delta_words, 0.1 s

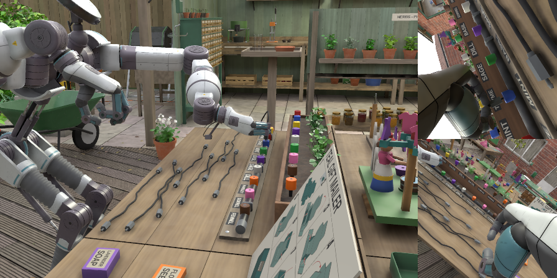R -268 262 1024, 0 100 0, 100 0 -5, 9, tips 24 38 133, 26 80 135, 8 54 93. L 217 404 1500, 89 21 40, -41 1 91, 0, tips 24 -45 134, 28 -67 136, 8 -54 92. Base. Camera 499, 0 28 96, 100 1 0

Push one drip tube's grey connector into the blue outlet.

R right 0 open 1t500500500i500500500m500500500 L right 1 down 1 tipaway 0t500495499i500505498m500500500 B500500500
